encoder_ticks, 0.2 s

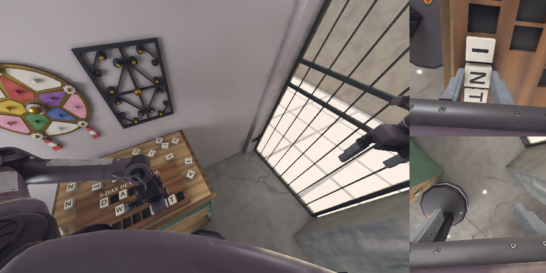R joints -5 132 3 111 -69 37 121, 402 -418 380, 0 0 -100, 0 -100 0, 110. L joints 58 66 -99 128 -65 -33 91, 266 227 58, 1 0 -100, 81 58 0, 39. Torso joints 798. Base. Camera 131 12 725, 64 10 -76, 16 -99 0
1993,3550,2077,3306,1261,2472,3419,110,2709,2798,919,3500,1312,1669,3079,39,798,0,0,2048

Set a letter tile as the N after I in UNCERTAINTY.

1993,3549,2077,3306,1261,2472,3419,110,2713,2794,902,3488,1330,1667,3068,29,798,0,0,2048
